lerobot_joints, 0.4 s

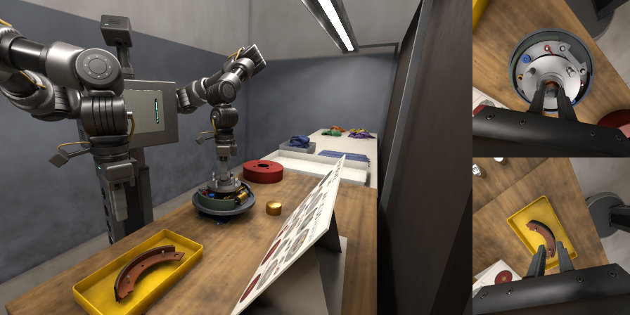R joints 113 26 -117 97 -72 19 72, 550 -225 172, 0 0 -100, -100 5 0, 22. L joints 119 17 -127 116 -54 14 -130, 469 155 140, 0 0 -100, -71 70 0, 23. Torso joints 752. Base. Camera 1039 -355 425, -68 68 -27, 70 71 2
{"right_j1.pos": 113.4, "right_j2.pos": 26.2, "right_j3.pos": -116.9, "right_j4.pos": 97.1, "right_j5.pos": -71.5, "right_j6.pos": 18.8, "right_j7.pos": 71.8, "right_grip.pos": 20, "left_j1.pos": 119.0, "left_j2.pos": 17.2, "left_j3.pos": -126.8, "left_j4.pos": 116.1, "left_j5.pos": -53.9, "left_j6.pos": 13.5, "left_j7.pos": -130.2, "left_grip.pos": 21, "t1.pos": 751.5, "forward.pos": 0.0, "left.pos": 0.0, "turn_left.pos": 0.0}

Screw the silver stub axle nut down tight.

{"right_j1.pos": 113.4, "right_j2.pos": 26.3, "right_j3.pos": -116.9, "right_j4.pos": 97.1, "right_j5.pos": -71.5, "right_j6.pos": 18.8, "right_j7.pos": 71.8, "right_grip.pos": 20, "left_j1.pos": 118.9, "left_j2.pos": 17.2, "left_j3.pos": -126.8, "left_j4.pos": 116.0, "left_j5.pos": -53.9, "left_j6.pos": 13.5, "left_j7.pos": -129.9, "left_grip.pos": 33, "t1.pos": 751.5, "forward.pos": -0.1, "left.pos": 0.0, "turn_left.pos": 0.0}
